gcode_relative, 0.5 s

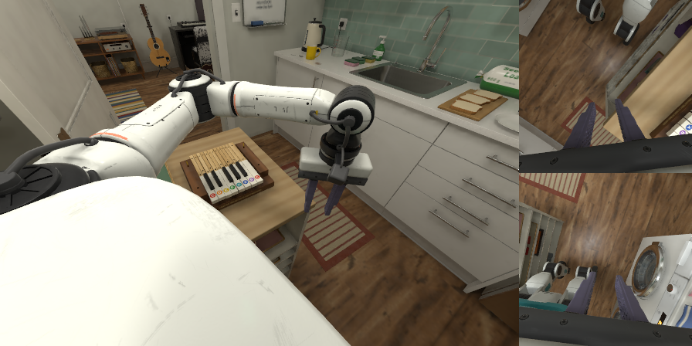R 311 -290 1075, 0 1 -100, -1 -100 -1, 40. L 423 176 949, 0 0 -100, -61 79 0, 39. Base. Head 48 44. Camera 125 61 1346, 48 53 -70, 75 -67 0

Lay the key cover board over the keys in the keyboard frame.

T1 G91 G1 X-0.1 Y0.1 Z0.0
T2 G91 G1 X0.3 Y0.3 Z0.0
M100 (base) 0.2 0.0 11.4
